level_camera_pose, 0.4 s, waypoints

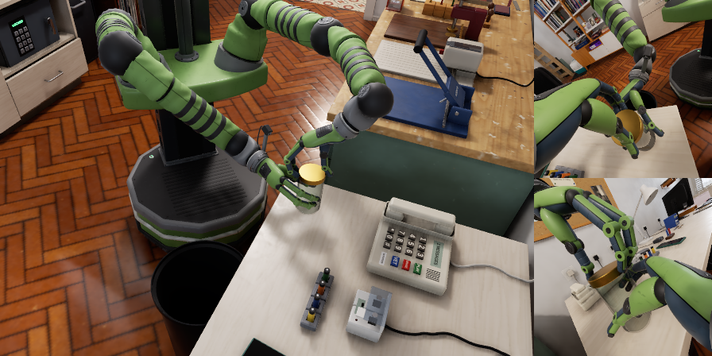R 153 822 850, 90 41 -11, -2 -23 -97, 73, tips 14 -1 146, 23 87 144, 6 87 144. L 149 746 843, 0 100 0, 100 0 0, 69, tips 15 1 145, 23 -83 144, 6 -84 144. Camera 1621, 3 68 74, 100 -4 0
R538706462590541489498477403073t500500500i500500500m500500500 L537686461500600500600500500069t500500500i500500500m500500500

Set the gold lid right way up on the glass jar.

R538706462590541488498477403089t500490498i500512500m500512500 L537686461500600500600500500082t500508498i500492500m500492500
